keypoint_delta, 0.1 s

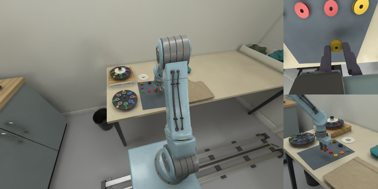R 124 578 557, 0 100 1, 95 -1 31, 23. Camera 639, 0 74 67, 100 0 0

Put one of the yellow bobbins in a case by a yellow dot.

R451489481520500507477500493
